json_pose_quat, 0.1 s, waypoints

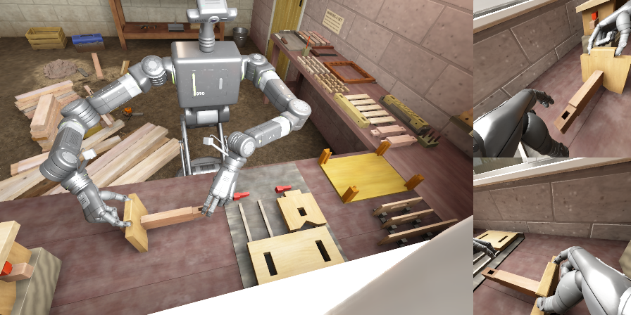R 585 -339 148, 0 67 -74, 100 1 0, 44, tips 17 5 124, 16 84 125, 7 45 63, -10 43 56, -22 42 51. L 576 -79 125, -6 -26 -96, -89 44 -7, 86, tips 15 4 125, 24 -97 126, 7 -98 125, -10 -41 66, -21 -40 59. Base. Camera 983 -146 792, -64 22 -73, 24 97 8
{"right": {"position": [0.585, -0.339, 0.148], "rotation": [0.256, -0.657, -0.661, -0.256], "gripper": 0.044, "thumb": [0.017, 0.005, 0.124], "index": [0.016, 0.084, 0.125], "middle": [0.007, 0.045, 0.063], "ring": [-0.010, 0.043, 0.056], "little": [-0.022, 0.042, 0.051]}, "left": {"position": [0.576, -0.079, 0.125], "rotation": [0.096, 0.519, -0.844, 0.098], "gripper": 0.086, "thumb": [0.015, 0.004, 0.125], "index": [0.024, -0.097, 0.126], "middle": [0.007, -0.098, 0.125], "ring": [-0.010, -0.041, 0.066], "little": [-0.021, -0.040, 0.059]}, "base": [0.000, 0.000, 0.000]}

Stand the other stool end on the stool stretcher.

{"right": {"position": [0.583, -0.339, 0.137], "rotation": [0.257, -0.656, -0.664, -0.249], "gripper": 0.029, "thumb": [0.011, 0.033, 0.121], "index": [0.018, 0.058, 0.121]}, "left": {"position": [0.570, -0.011, 0.117], "rotation": [0.064, 0.419, -0.904, 0.060], "ring": [-0.010, -0.041, 0.065], "little": [-0.021, -0.040, 0.060]}, "base": [0.000, 0.001, 0.000]}
